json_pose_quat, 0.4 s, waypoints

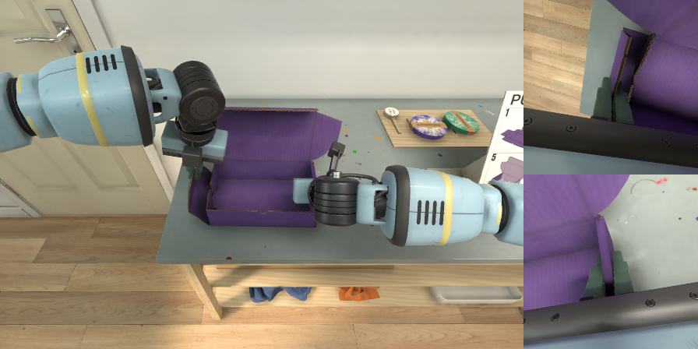R 563 -120 38, 71 -1 -71, -1 -100 0, 9. L 542 146 105, 6 23 -97, -1 -97 -23, 2. Base. Head 0 50. Camera 180 1 528, 65 0 -76, 0 -100 0
{"right": {"position": [0.563, -0.120, 0.038], "rotation": [0.001, 0.924, -0.007, 0.383], "gripper": 0.009}, "left": {"position": [0.542, 0.146, 0.105], "rotation": [0.114, -0.993, 0.009, -0.030], "gripper": 0.002}, "base": [0.000, 0.000, 0.000], "head": [0.001, 0.870]}

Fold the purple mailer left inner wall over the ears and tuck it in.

{"right": {"position": [0.563, -0.121, 0.028], "rotation": [0.002, 0.926, -0.006, 0.378], "gripper": 0.007}, "left": {"position": [0.543, 0.121, 0.112], "rotation": [0.152, -0.988, 0.008, -0.029], "gripper": 0.014}}
